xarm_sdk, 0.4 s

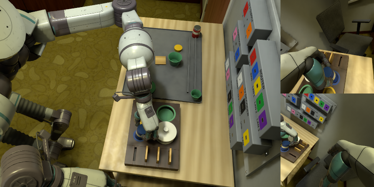R 576 -395 321, 0 0 -100, 100 0 0, 119, tips 21 -14 152, 30 130 154, 6 130 155. L 680 -99 111, -19 4 -98, -69 71 16, 39, tips 22 -26 153, 34 -84 154, 9 -87 154. Base. Camera 727 -524 1060, -7 54 -84, 99 12 -1
right.set_servo_cartesian([575.9, -395.2, 320.8, 180.0, 0.0, 90.0])
right.set_gripper_position(850)
right.move_thumb(21.3, -13.5, 151.9)
right.move_index(30.0, 129.6, 153.6)
right.move_middle(5.7, 130.2, 154.5)
left.set_servo_cartesian([679.5, -99.0, 110.9, 170.7, -5.9, -135.1])
left.set_gripper_position(279)
left.move_thumb(21.6, -25.8, 153.0)
left.move_index(34.2, -83.6, 154.1)
left.move_middle(9.2, -86.9, 154.2)
base.move(0.0, 0.0, 0.0)

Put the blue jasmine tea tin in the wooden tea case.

right.set_servo_cartesian([575.8, -395.1, 320.8, 180.0, 0.0, 90.0])
left.set_servo_cartesian([680.9, -98.9, 105.1, 170.8, -5.7, -135.1])
left.set_gripper_position(172)
left.move_thumb(22.6, -36.3, 151.5)
left.move_index(33.1, -79.4, 153.4)
left.move_middle(8.2, -80.9, 152.2)
base.move(0.0, 0.2, 0.0)
